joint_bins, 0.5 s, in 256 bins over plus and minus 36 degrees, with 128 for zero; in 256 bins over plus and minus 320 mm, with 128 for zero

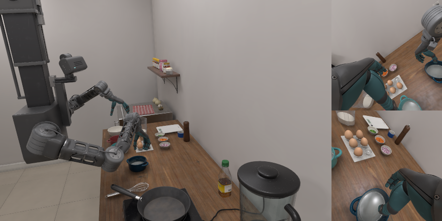R joints 60 3 -65 85 44 -94 40, 497 104 139, -28 -15 -95, 85 43 -31, 55, tips 16 15 125, 21 85 126, 4 87 125, -12 86 122. L joints 8 81 17 141 -104 89 -133, 396 318 327, 0 0 -100, -100 0 0, 96, tips 15 12 123, 21 -106 124, 4 -106 125, -13 -107 122. Torso joints 340. Base. Camera 388 -1318 827, 20 93 -30, 97 -22 -5

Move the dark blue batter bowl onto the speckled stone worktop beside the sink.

125 125 125 115 124 139 123 117 128 129 128 128 126 128 128 125 128 128 125 128 128 128 128 128 128 128 128 255 128 128 128 128 128 128 128 128 128 128 128 128 128 128 128 128
